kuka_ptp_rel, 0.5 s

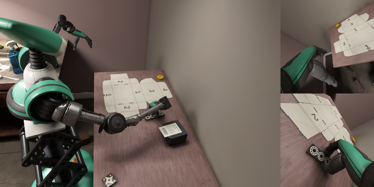R joints 63 25 -46 47 86 -75 -86, 620 -179 880, 16 1 -99, 2 100 1, 31, tips 16 19 124, 24 67 125, 6 64 125, -10 43 56, -22 42 50. L joints 4 58 47 134 75 -111 20, 330 390 1158, 0 0 -100, -100 0 0, 96, tips 15 12 123, 21 -106 124, 4 -106 125, -13 -107 122, -28 -104 102. Torso joints 298. Base. Camera 43 -930 1805, 40 67 -63, 88 -47 6

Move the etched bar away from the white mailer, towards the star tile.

R: PTP_REL {A1 0.40, A2 0.45, A3 0.24, A4 1.15, A5 -0.09, A6 -0.78, A7 1.08}
R: GRIP(12.8)
R: SET_thumb({thumb_x -1.3, thumb_y 2.0, thumb_z -0.5})
R: SET_index({index_x -0.2, index_y -3.3, index_z 0.2})
R: SET_middle({middle_x -0.9, middle_y -5.6, middle_z -3.5})
L: PTP_REL {A1 -0.03, A2 0.04, A3 -0.11, A4 -0.02, A5 -0.05, A6 0.09, A7 0.03}
